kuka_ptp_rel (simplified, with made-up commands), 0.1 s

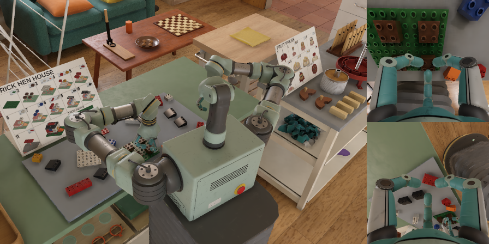R joints 95 64 -86 122 -124 118 72, 401 -315 954, 0 0 -100, -59 81 0, 32, tips 0 -24 133, 21 12 133, -20 12 132. L joints 87 16 -91 113 -130 108 12, 404 8 878, 3 -1 -100, 63 -78 2, 22, tips 0 19 132, 16 -9 132, -17 -10 132. Torso joints 316. Base. Camera -544 549 1965, 61 -46 -65, -56 -82 6

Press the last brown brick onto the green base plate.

R: PTP_REL {A1 -0.01, A2 -0.04, A3 -0.02, A4 -0.11, A5 0.00, A6 -0.01, A7 -0.06}
L: PTP_REL {A1 -0.18, A2 -0.03, A3 -0.14, A4 -0.14, A5 -0.12, A6 -0.16, A7 -0.01}
L: GRIP(7.7)
